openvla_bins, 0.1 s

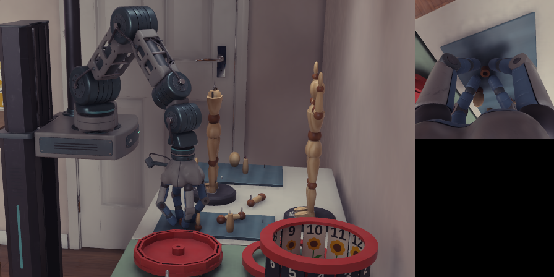R -64 202 1604, -1 97 26, 94 -7 33, 28, tips 0 -24 158, 23 0 158, 0 23 157, -24 0 158. Base. Camera 631, 1 -97 -25

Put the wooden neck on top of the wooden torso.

128 128 128 128 128 128 30 128 129 128 128 128 128 128 128 128 128 128 128 128 128 128
